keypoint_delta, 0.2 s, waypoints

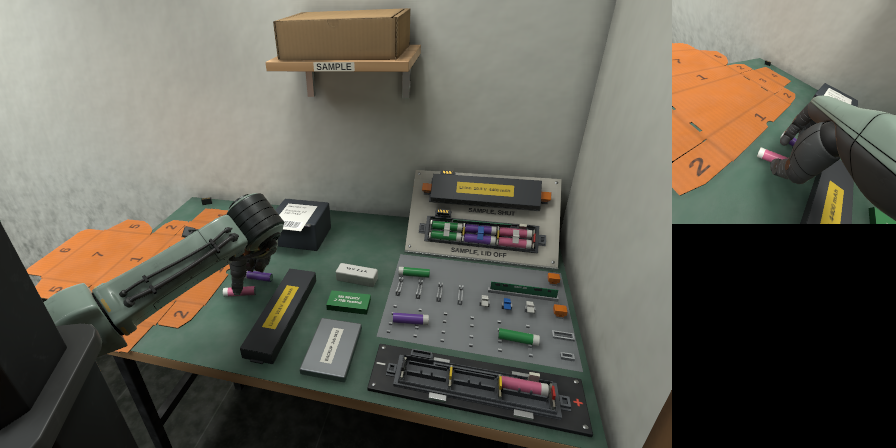R -227 538 700, -30 95 4, 3 -3 100, 15, tips 20 32 149, 20 81 150, 8 52 90, -14 49 80. Base. Camera 578, -3 51 86, 100 6 0

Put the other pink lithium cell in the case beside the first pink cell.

R496522498500500496500500504t500500500i500500500m500500500r500499499
